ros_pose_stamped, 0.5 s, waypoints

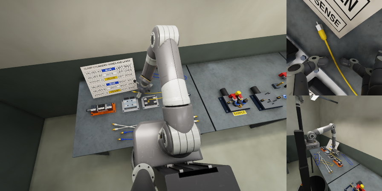R 547 90 4, 11 10 -99, 76 -65 2, 27, tips 0 -26 157, 30 122 159, 0 24 160, -30 125 157. Base. Head -7 62. Camera 3 148 980, 47 -6 -88, -13 -99 0
pose: {position: {x: 0.5470, y: 0.0895, z: 0.0041}, orientation: {x: -0.906, y: -0.416, z: -0.073, w: 0.023}}
gripper: {position: 0.0266}
thumb: {thumb_x: 0.0000, thumb_y: -0.0262, thumb_z: 0.1574}
index: {index_x: 0.0303, index_y: 0.1220, index_z: 0.1594}
middle: {middle_x: 0.0000, middle_y: 0.0237, middle_z: 0.1600}
ring: {ring_x: -0.0303, ring_y: 0.1248, ring_z: 0.1569}
base: {forward: 0.0000, left: 0.0000, turn_left: 0.000}
head: {pan: -0.128, tilt: 1.082}

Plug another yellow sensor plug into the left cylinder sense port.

pose: {position: {x: 0.5471, y: 0.0895, z: 0.0029}, orientation: {x: -0.906, y: -0.416, z: -0.073, w: 0.023}}
gripper: {position: 0.0136}
thumb: {thumb_x: 0.0000, thumb_y: -0.0202, thumb_z: 0.1573}
index: {index_x: 0.0303, index_y: 0.1247, index_z: 0.1567}
middle: {middle_x: 0.0000, middle_y: 0.0154, middle_z: 0.1597}
ring: {ring_x: -0.0303, ring_y: 0.1249, ring_z: 0.1569}
head: {pan: -0.130, tilt: 1.081}
